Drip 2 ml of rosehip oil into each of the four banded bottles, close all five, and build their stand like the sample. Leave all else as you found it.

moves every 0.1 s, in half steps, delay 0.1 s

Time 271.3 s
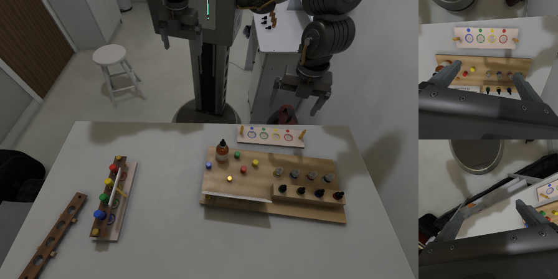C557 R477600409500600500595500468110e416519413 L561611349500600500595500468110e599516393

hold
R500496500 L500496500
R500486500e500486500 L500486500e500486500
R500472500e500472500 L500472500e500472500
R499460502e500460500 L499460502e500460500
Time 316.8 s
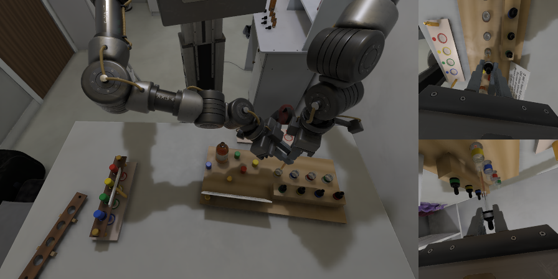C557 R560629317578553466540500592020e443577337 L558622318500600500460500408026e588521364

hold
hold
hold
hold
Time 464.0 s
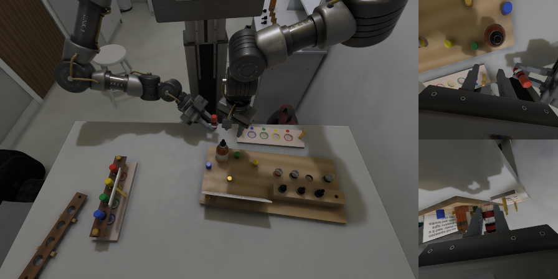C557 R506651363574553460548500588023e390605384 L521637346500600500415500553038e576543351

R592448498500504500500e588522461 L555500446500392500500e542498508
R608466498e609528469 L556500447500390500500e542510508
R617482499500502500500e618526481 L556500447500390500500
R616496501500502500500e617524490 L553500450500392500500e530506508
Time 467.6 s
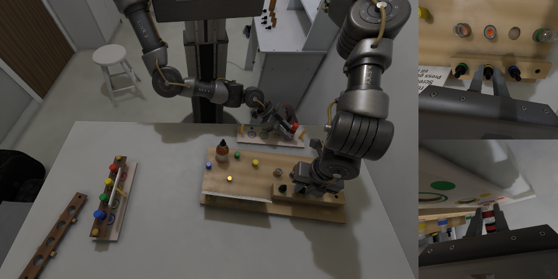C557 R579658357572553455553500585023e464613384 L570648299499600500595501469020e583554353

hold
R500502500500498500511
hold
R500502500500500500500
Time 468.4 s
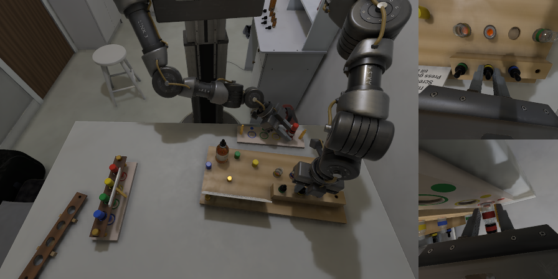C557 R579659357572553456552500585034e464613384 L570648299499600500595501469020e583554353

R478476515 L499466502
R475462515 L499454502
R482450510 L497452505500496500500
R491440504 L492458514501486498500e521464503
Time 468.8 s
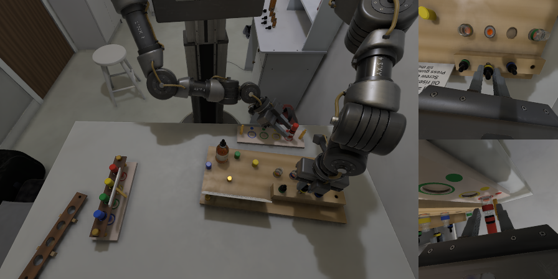C557 R575654359572553456552500585034e458613382 L570641299499600500595501469020e586550353

R496432502 L481474533500466500500e537470508
R500430500 L469488553500448500500e544482512
R502436501 L461498570502434501500e545496517
R502450501 L459500573502430501500e534510513
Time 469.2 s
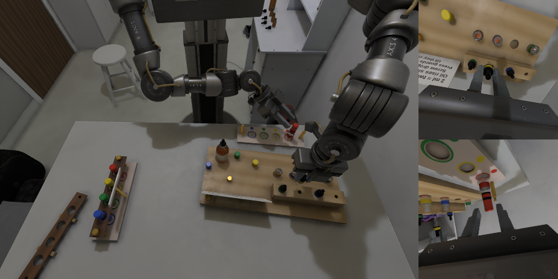C557 R574640360572553456552500585034e456612379 L566635306500600499600500492020e594544355

R500470500 L467502557502444501500
R498486499 L479502536502462501500
R500494500 L490502517502480501500
R501498498
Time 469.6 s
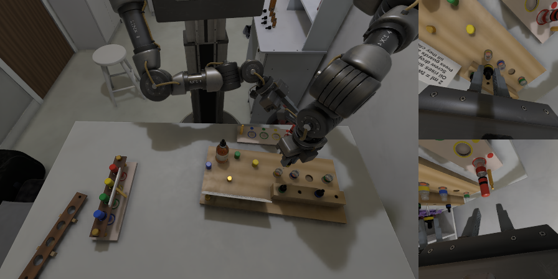C557 R574632360572553456552500585034e457610377 L559635318500600500595500532020e599546357

hold
hold
hold
L500510500
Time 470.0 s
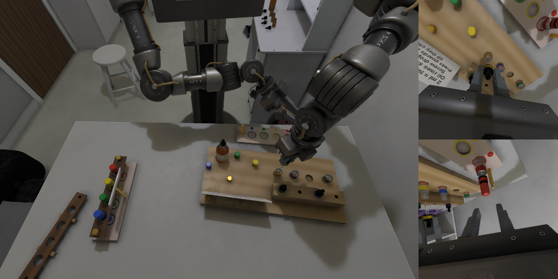C557 R574632360572553456552500585034e457610377 L558636318500600500594500535020e600547357

L500522500498500499500
L500538500
L500550500
L499550502
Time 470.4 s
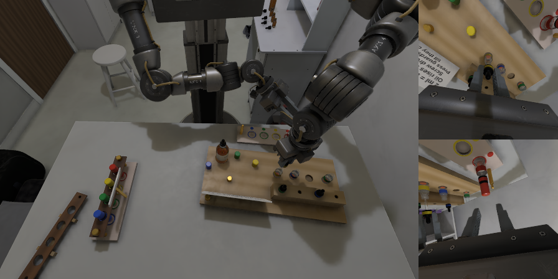C557 R574632360572553456552500585034e457610377 L558640318500600499594500535020e599550357

L498540499500504500500
L500526500500524500500
R497500501 L499516502500548500500e495496497
R486500501 L500506500500574500500e494482494
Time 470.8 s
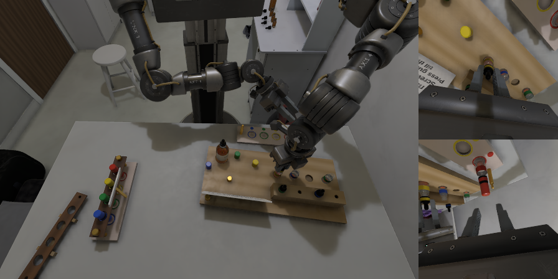C557 R574632360572553456552500585034e457610377 L558649318500600500596500528020e597555358

R468500502 L500506500500596500500
R441500502500498500500e443504487 L500506500500606500500
R415502503e416506485 L500506500500610500500
R390506502500498500500e390506489 L500506500500612500500
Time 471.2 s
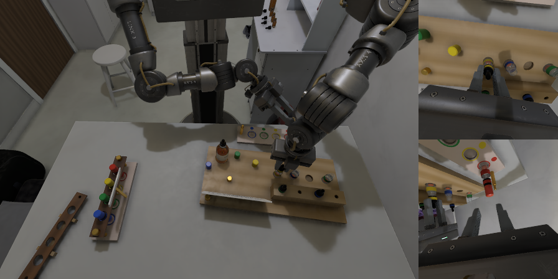C557 R567632361573553456552500586034e450611376 L558649318500600500594500465020e596551356

R376516506500498500500e374504498 L497506501498612499500
R371532506500496500500e367500510 L497506501498610499500
R371548506e365498525 L497506501500610500500
R371564506500498500500e365494537 L500506500500612500500
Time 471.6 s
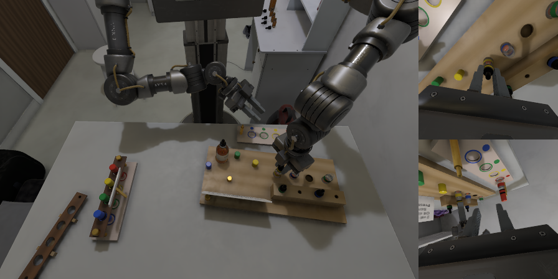C557 R542635362573553457550500587034e425612375 L558649318500600499538499408020e593545355

R375572508501498498514e374488544 L499506502500612500500e490488497
R385576507500498500500e391484543 L499506502500610500500e500502500
R400574504500498500500 L499506502500612500500
R431560503 L499506502500610500500e500504500
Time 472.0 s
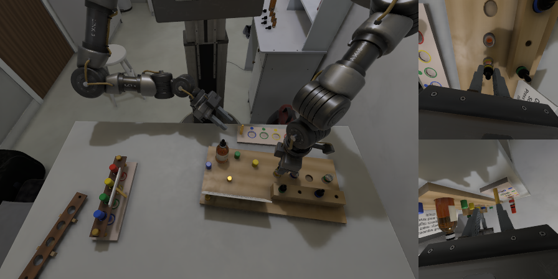C557 R515650363574553459549500587039e398609384 L558649318500600499458500409020e592542354

R458546501 L499506502500610500500e503508502
R481526501 L501506503502612501500e502504501
R496510500 L501506503502612501500e502502501
L501506503500612500500e503508499
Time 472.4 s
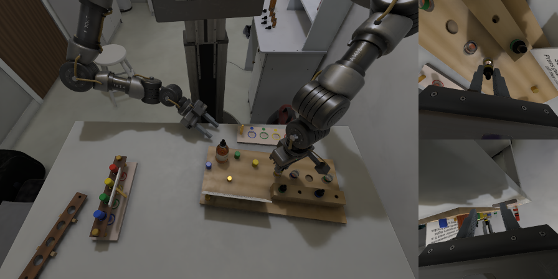C557 R504660364575552459548500588048e390608389 L558649318500600499405500468020e591542354

L501506503501610498500e498506499
L501506503503610499500e496502500
L501506503502612501500e502504501
L501506503500610500500e499504497
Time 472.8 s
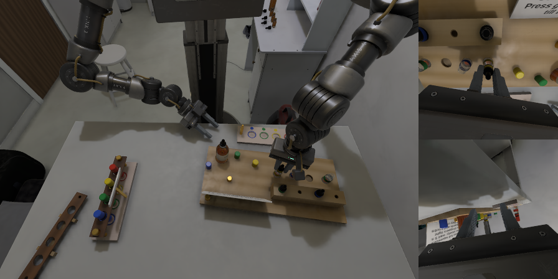C557 R504660364575553459548500588048e390608389 L558649318500600499412501547020e591542354

L501506503500610500500e500502500
L502506501501612498500e498508499
L502506501501608498500
L502506501501602498500e497506498
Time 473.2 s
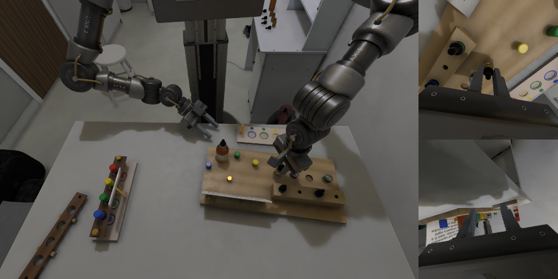C557 R504660364574553459548500588048e390608389 L558650318500600499474501597020e591542354

L502506501501590498500
L502506501500562500500
L502506501500536500500
hold
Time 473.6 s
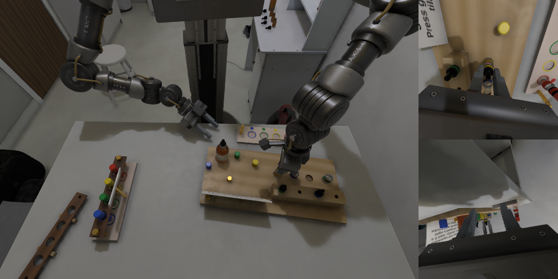C557 R504660364575553459548500588048e390608389 L558650318500600499536501593020e591541354

hold
L502506501500502500500
hold
hold
